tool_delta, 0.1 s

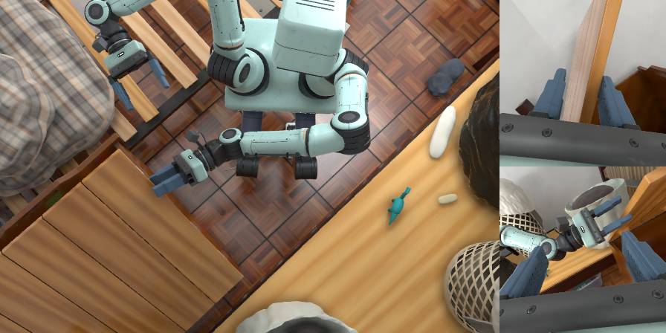R -234 1140 365, 49 12 -86, -86 24 -46, 94. L -216 1203 149, -85 -13 -51, -43 73 53, 43. Camera 2103, 1 99 16, 100 -1 0

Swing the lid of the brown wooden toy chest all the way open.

R500500501500500500500 L490414498511500481496
